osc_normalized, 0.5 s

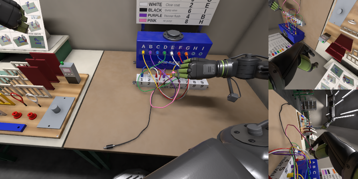R 357 -362 164, 78 25 -58, -1 93 38, 1, tips 16 35 124, 16 57 126, 7 45 63, -10 43 56, -22 42 51. L 663 137 333, 81 2 -59, 38 75 54, 14, tips 15 -26 124, 15 -68 126, 6 -43 74, -10 -40 66, -21 -39 60. Base. Head -26 49. Camera 91 -36 505, 59 -29 -75, -44 -90 0

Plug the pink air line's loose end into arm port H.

[0.125, -0.664, 0.071, 0.150, 0.054, -0.520, 1.00, -0.015, -0.083, 0.038, -0.019, 0.085, 0.049, 0.000, 0.000, -0.006, 0.000, 0.000, 0.000, 0.000, 0.000, 0.000, 0.000, 0.000, 0.000, 0.000, 0.000, 0.000, 0.71, 0.000, 0.000, 0.000, 0.000, 0.000, 0.000, 0.000, 0.000, 0.000, 0.000, 0.000, 0.000, 0.000, 0.000, 0.000, 0.000, 0.000, 0.000, 0.000, 0.000]
